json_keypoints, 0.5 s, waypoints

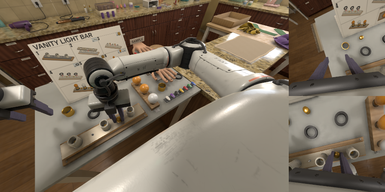R 371 -52 904, 0 0 -100, -35 -94 0, 24. L 499 199 990, 33 7 -94, -18 -97 -13, 70. Base. Head -32 52. Camera 134 -40 1331, 53 -33 -78, -53 -85 0
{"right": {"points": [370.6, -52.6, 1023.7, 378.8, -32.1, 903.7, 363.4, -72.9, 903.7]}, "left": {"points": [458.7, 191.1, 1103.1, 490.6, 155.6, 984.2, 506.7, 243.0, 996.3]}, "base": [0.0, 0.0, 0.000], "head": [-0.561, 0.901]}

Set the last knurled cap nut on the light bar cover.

{"right": {"points": [370.5, -53.6, 1028.7, 381.2, -27.2, 908.7, 360.8, -80.1, 908.6]}, "left": {"points": [461.7, 185.9, 1101.9, 493.1, 150.4, 982.9, 508.9, 237.9, 994.8]}}
